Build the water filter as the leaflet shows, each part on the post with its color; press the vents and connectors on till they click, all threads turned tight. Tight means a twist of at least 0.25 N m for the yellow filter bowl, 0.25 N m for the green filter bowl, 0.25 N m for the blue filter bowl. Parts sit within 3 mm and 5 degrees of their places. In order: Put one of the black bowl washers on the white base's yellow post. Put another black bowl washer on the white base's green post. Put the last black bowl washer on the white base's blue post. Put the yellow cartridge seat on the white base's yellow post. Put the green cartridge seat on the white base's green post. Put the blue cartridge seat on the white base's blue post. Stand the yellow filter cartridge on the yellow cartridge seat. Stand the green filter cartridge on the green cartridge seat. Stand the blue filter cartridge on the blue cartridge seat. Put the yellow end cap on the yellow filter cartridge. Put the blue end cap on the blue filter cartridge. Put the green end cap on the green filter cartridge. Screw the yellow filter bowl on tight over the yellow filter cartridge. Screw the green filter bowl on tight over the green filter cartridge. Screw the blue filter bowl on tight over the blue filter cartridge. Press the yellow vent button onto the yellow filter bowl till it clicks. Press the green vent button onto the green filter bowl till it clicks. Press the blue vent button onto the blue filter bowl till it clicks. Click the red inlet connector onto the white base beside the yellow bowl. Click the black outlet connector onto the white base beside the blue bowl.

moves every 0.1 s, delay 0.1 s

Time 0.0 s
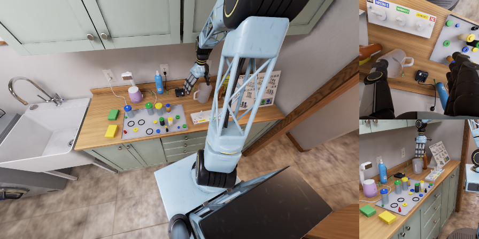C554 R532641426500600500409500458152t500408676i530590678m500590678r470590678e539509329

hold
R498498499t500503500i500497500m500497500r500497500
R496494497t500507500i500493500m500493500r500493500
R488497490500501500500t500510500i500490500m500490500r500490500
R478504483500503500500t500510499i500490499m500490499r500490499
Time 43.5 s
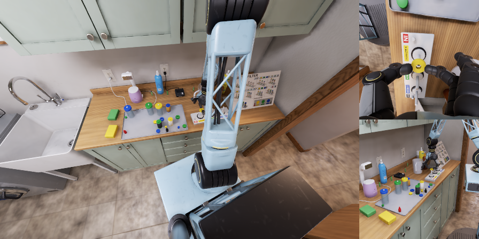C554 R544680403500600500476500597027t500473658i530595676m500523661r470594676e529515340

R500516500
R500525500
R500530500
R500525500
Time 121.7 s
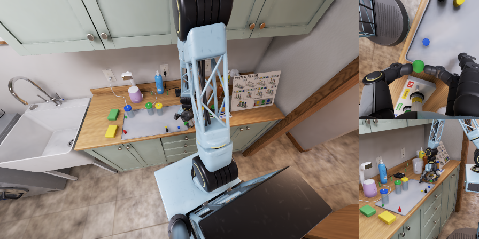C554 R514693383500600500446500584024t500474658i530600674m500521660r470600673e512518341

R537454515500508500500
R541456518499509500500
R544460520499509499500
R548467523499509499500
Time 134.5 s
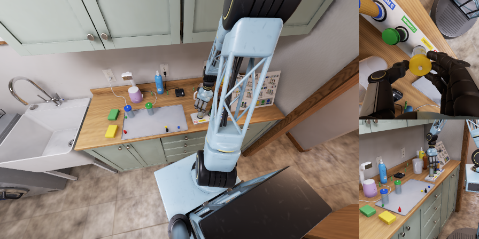C554 R544670404499600498437498422050t500465676i530526677m500538679r470526676e538511333

R501502496500549500500
R501502496500549500500
R500503496499548500500t500512497i500499499r500499500
R500502495500547500500
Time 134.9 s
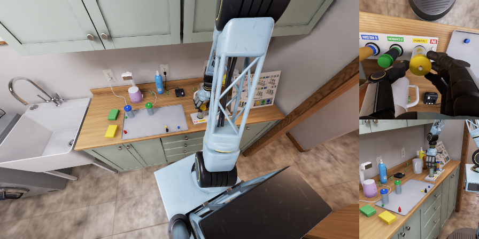C554 R544670403498600500401498484050t500465676i530526677m500539679r470526676e533511332

R499502495500547500500
R499502495500547500500m500482496r500498500e483502500
R499502495499547501500t500512497i500499500e482502501
R498502495500547500500i500498500m500481496r500497500
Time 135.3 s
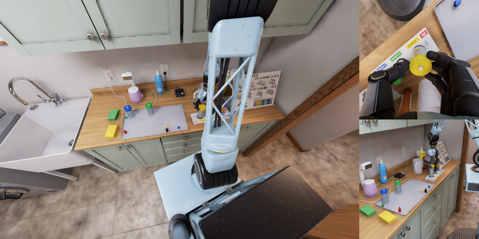C554 R544670402498600502415498552050t500466675i530526676m500539679r470527676e527511332

R497502496500547500500
R497502496500547500500m500480496
R497502496499547500500
R496501497499547500500m500481496
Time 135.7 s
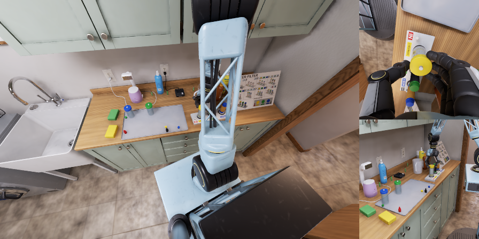C554 R544670402499600503469497595050t500467675i530526677m500540679r470527677e520511331

R496501497500547500500t500510498m500483497
R497501498500547500500
R497501498500547501500t500509498m500481496
R497501499500547500500i500498499m500482496e472509504
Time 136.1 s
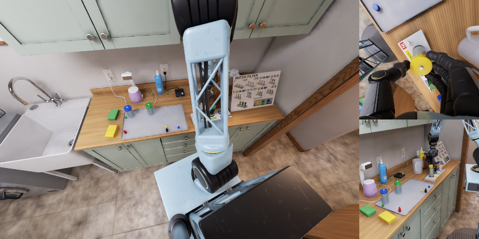C554 R543670402501600503538497592050t500467675i530526677m500541679r470527677e511513332

R497501499500547500500t500508498
R497501500500548500500
R498501500500549500500i500499500r500498499
R499501500500549500500i500498500m500480496e467516507
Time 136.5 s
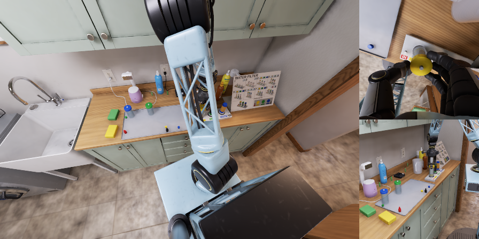C554 R542670402502600502589497545050t500467675i530526677m500541679r470527677e500517333

R499501500500550500500
R499501500500551500500
R500501500500551500500
R500500500500550500500
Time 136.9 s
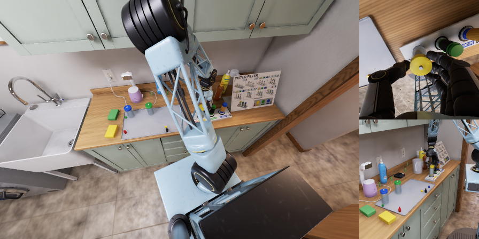C554 R542671403503600500596497471050t500466675i530526677m500540679r470526676e486524336

R500500500501548500500e469524509
R501501500501543500500
R500500500500536500500
R500500499499522500500
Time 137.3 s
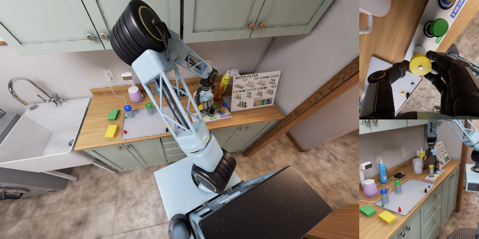C554 R543671404502600499554498416050t500465676i530525677m500539679r470525676e473534340

R500500499500508500500t500511498
hold
hold
R499500500t500507499m500490498
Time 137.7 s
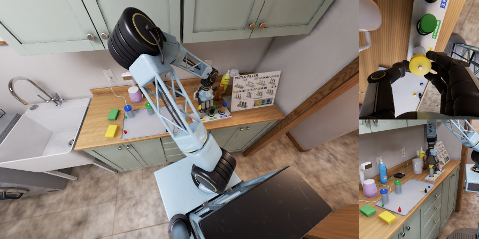C554 R543671404501600498537498407050t500465676i530525677m500538679r470525676e470536341

Rt500501500m500499500
R500499501t500499500i500501500m500501500r500501500
R500499501499498500500
R499499500499486500500t500499500i500502500m500501500r500502500
R499498500500472501500t500499500r500502500
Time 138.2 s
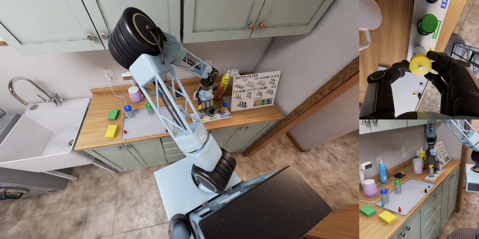C554 R543671404501600498541497409054t500463676i530526677m500541679r470526676e471536341

R499496499500461501500t500495500i500505500m500504500r500505500
R499494499499453501500t500492500i500513500m500507499r500513501e527477489
R498495499499450501500t500489500i500517501m500510499r500516502e529478489
R499497498499450501500m500507499r500514501e531479490
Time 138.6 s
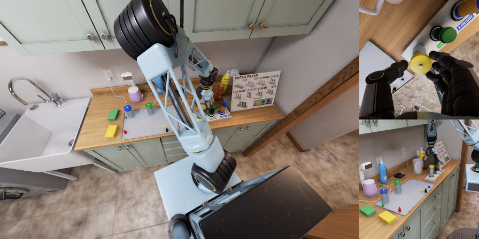C554 R542669404501600498587498450064t500459676i530535677m500546679r470534677e480528338

R500498497499450501500t500495500m500502500
R500499498499450502500i500503500m500499500r500504500
R500500498499450502500m500497500e529486495
R501500498500451501500m500497500
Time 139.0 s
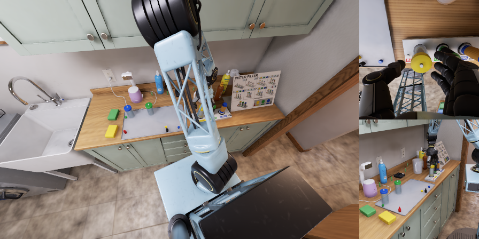C554 R542668403501600498597500524074t500452676i530545678m500550678r470545678e495519334

R500499498500452501500m500497500
R501499498500452501500
R502500498499452501500
R502500498499453501500e519494498
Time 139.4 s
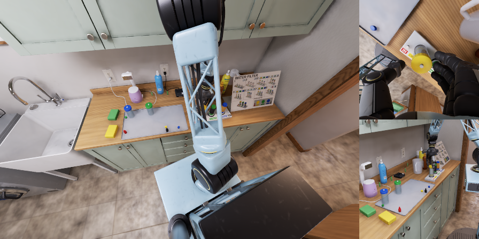C554 R542668402501600499555500584071t500452676i530546678m500547678r470545678e506514332

R502500499499454501500
R502500499500454501500
R502500500500454501500
R502500500500454501500
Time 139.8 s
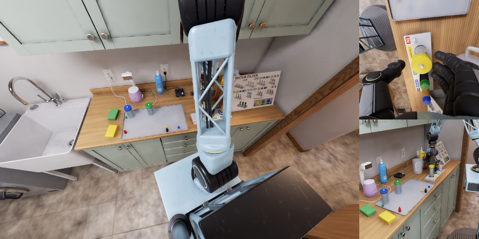C554 R543668401501600499486501599071t500452676i530546678m500547678r470545678e515512331

R502500501500454500500
R502500501499454500500
R502500501499454501500
R501500501500455501500e512499499
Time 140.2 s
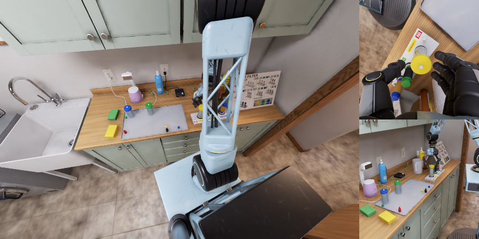C554 R544668402501600499425501566071t500452676i530546678m500547678r470545678e523511331

R501500501500455501500
R500500501500454500500
R501500502500454500500
R500500502500454501500
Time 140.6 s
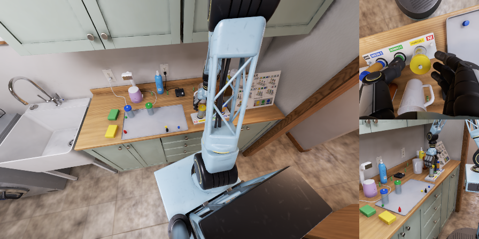C554 R544668402501600500400501502071t500452676i530546678m500547678r470545678e529510330

R499501502500454501500
R499503502500454500500
R499504502500454500500
R499505501500455500500e509502504
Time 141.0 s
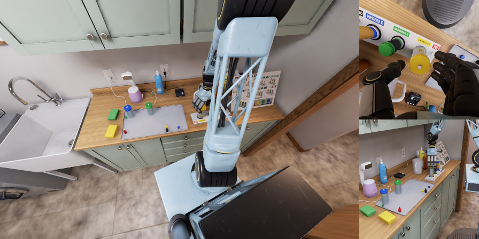C554 R544669403500600500423500437071t500452676i530546678m500547678r470545678e535510331

R499505501500460501500e508502503
R498503501500467501500e508501502
R499501501500481500500
R500500500500494500500
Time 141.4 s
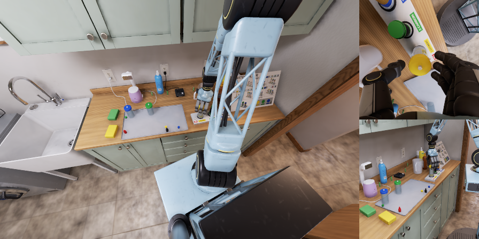C554 R544671403500600500468500405071t500452676i530546678m500547678r470545678e539511332

hold
hold
Rt500502500i500498500m500498500r500498500
Rt500505500i500495500m500495500r500495500
Rt500509500i500492500m500491500r500492500
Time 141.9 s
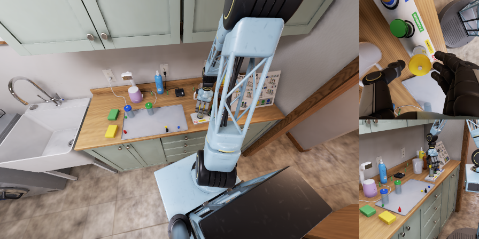C554 R544671403500600500470500405070t500453676i530545678m500546678r470545678e539511333

Rt500511500i500489500m500489500r500489500
Rt500512500i500488500m500488500r500489500
Rt500502500i500500499m500499500r500500499
Rt500506498i500500499m500497499r500500499
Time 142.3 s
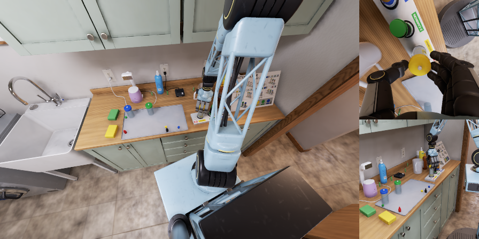C554 R544671403500600500470500405052t500463676i530533678m500538679r470533678e539511333

Rt500514495i500497498m500492497r500497498
R500500500501502500500t500519494i500492499m500488497r500492499
R501499499501514500500r500493499
R501499498500528500500t500520494i500492499m500483497r500492499
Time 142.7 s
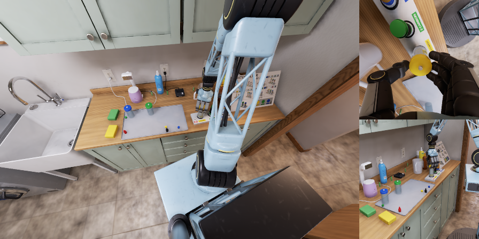C554 R544671404500600500466500406050t500466675i530530676m500539678r470530676e539511332

R501499498500538500500i500494499m500481497r500493499
R501499497500544500500t500520494i500495499
R501499496500547499500t500520494i500495499m500480496
R501499496500547499500i500496499
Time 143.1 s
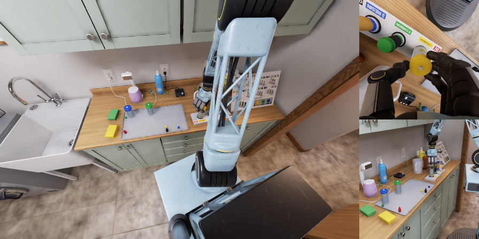C554 R544671403499600500419500441050t500466675i530526676m500539678r470525676e535511333

R501499496500547500500t500518495i500498500r500498500
R500499495500547500500m500482497r500499500
R500499495500547499500t500517496
R499499495500547499500t500516496e481501499
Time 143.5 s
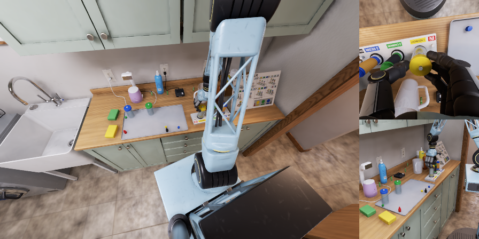C554 R544671403499600500400499507050t500466675i530526676m500539678r470525676e530511333

R499499495500547499500t500515496r500499500
R498500496499547500500t500514496i500498499m500482496
R498500496499547500500t500513497i500499500m500483497r500499500
R497499496500547499500t500512497
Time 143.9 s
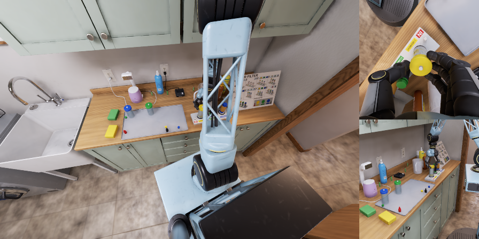C554 R544671402499600500429499571050t500467675i530526677m500540679r470526677e523512333

R497499496500547499500m500483497r500499500
R497500497499548500500t500511497m500484497e478504502
R497500498499549500500t500510497i500499499m500486497r500499499
R496500498499549500500t500509498
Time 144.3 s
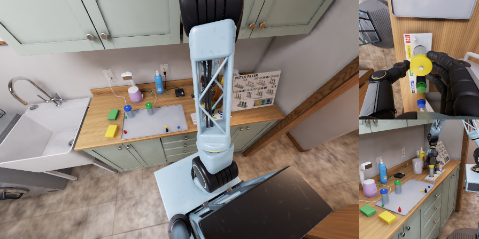C554 R543671402500600501493499600050t500467676i530527677m500540679r470526677e516513333

R497499499500549500500m500484497
R497499500500549500500m500482497
R497499500500549500500t500510497i500498500e472509504
R498499501500549500500
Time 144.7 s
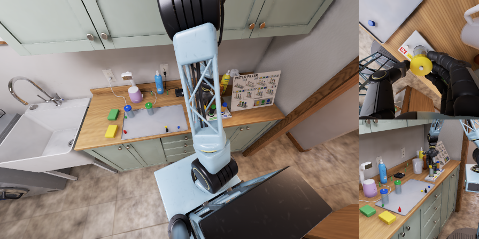C554 R542671402500600501562500578050t500467676i530528677m500541679r470527676e507515334

R498499501500550500500
R499499501500551500500
R499499501500551500500
R500499501500551500500e468518506
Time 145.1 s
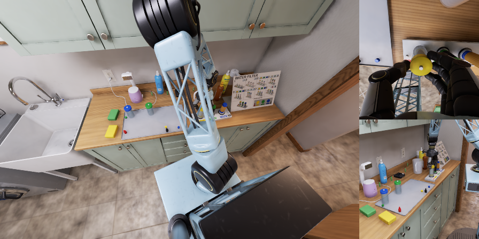C554 R542671403500600500599500514050t500467676i530527677m500540679r470527676e494520336

R500499501500550500500
R501499501500549500500
R501499501500548500500
R501499501501547500500e471522507
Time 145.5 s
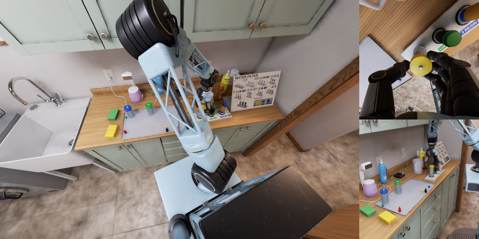C554 R542671403500600500581500442050t500466676i530527677m500540679r470526676e481528339

R502499501501541500500
R502499500500532500500
R501499500500518500500
hold
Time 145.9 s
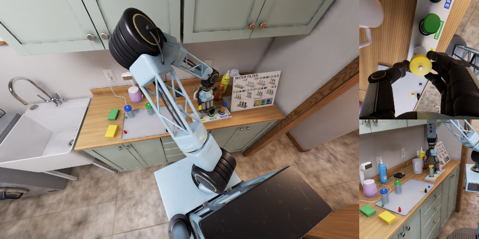C554 R543672404500600500538500408050t500466676i530527677m500539679r470526676e470537342

hold
Rm500485497
Rt500505499m500493499
Rt500499500i500501500m500499500
Rm500501500r500501500
R500499500t500499500
Ri500502500m500501500r500502500
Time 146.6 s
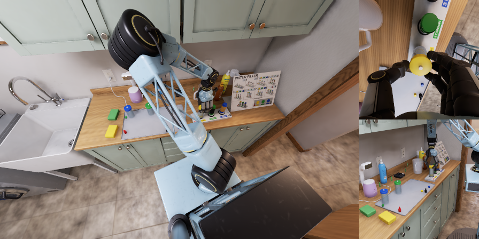C554 R543671404500600500537500407054t500464676i530528677m500542679r470527676e470537342

Rt500499500i500502500m500501500r500503500
Rt500494499i500506500m500505499r500507500
Rt500490499i500513500m500508499r500512501
Rt500488500i500515501m500509499r500515502
Ri500512501m500505500r500512502
Rt500495501
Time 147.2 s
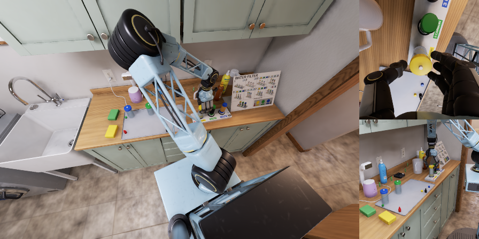C554 R543671404500600500537500407069t500456675i530539677m500548678r470538677e470537342

Ri500503500m500499500r500504500
Rm500498500r500502500
R500499501m500497500
R499499500500492500500m500497500
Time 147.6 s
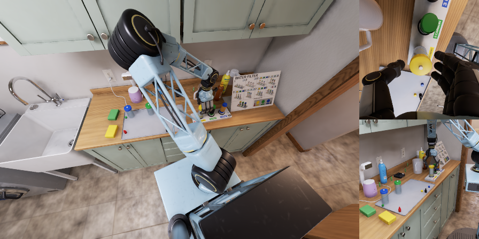C554 R543671404500600500537500407075t500451676i530545678m500549678r470546678e470537342

R499499500500478500500m500497500
R499497499500465500500
R499495499500457500500e523479490
R498495498499453500500e526479489
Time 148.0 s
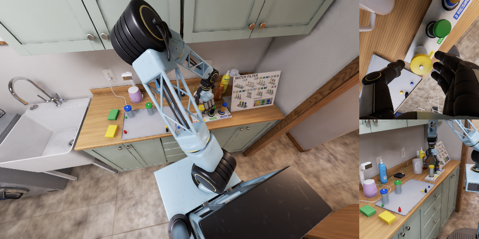C554 R542670404500600500570500428072t500451676i530546678m500547678r470546678e475532340

R498496498499452500500e529479490
R500497498500452500500e530480491
R500499498500451500500
R500500497499450500500
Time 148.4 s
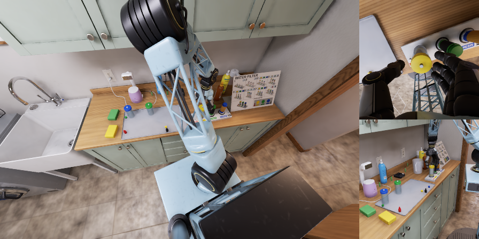C554 R542669403500600500600500494072t500451676i530546678m500546678r470546678e487523336

R500500498499451501500
R501499498500452501500e526488495
R501499498500452500500
R501500498499452500500
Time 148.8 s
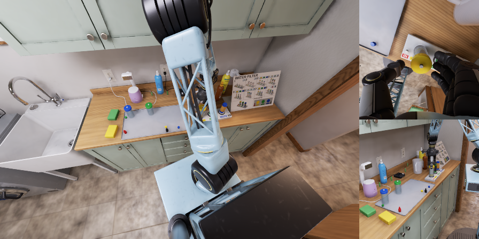C554 R542669402500600500577500564072t500451676i530546678m500546678r470546678e500517333

R502500499499452500500
R503500499500452500500
R502500498500452501500
R501500499500453501500
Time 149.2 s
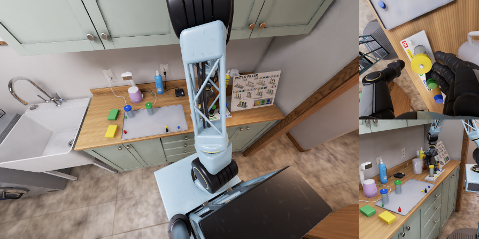C554 R543669401500600500513500599072t500451676i530546678m500546678r470546678e511513332

R502500501500454500500e515497499
R502499501500454500500
R502499501499454500500
R503500501499454500500
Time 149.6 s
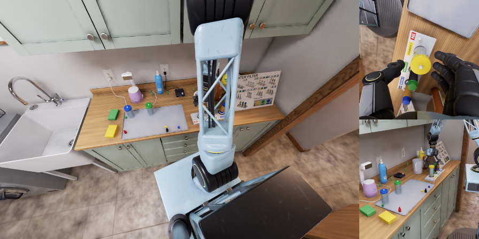C554 R544669402500600500445500584072t500451676i530546678m500546678r470546678e519511331

R501501501500454500500
R501500501500454500500
R501499501500454500500
R501500502500455500500e511499499
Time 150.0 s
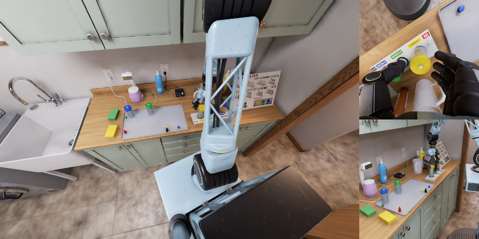C554 R544669402500600500404500528072t500451676i530546678m500546678r470546678e526511331

R500501502500455500500
R499501501500454500500
R500501501500454500500
R500503502499454500500
